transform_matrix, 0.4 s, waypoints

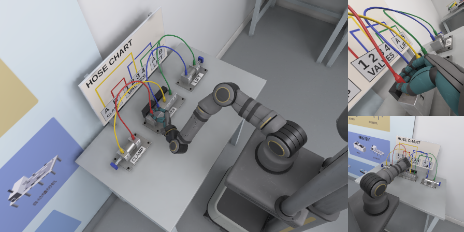R 615 75 89, 98 13 -12, 14 -99 3, 8, tips 12 28 104, 20 49 105, 6 48 105. Base. Camera 110 510 1152, 33 -38 -86, -82 -56 -7
matrix: 0.119 0.139 0.983 0.615 0.046 -0.990 0.134 0.075 0.992 0.029 -0.124 0.089; gripper: 0.008; thumb: 0.012 0.028 0.104; index: 0.020 0.049 0.105; middle: 0.006 0.048 0.105
base: 0.000 0.000 0.000

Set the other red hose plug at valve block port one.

matrix: 0.124 0.139 0.983 0.615 0.044 -0.990 0.134 0.075 0.991 0.027 -0.129 0.082; gripper: 0.000; thumb: 0.015 0.049 0.096; index: 0.018 0.040 0.101; middle: 0.005 0.037 0.099
base: 0.001 0.001 -0.001
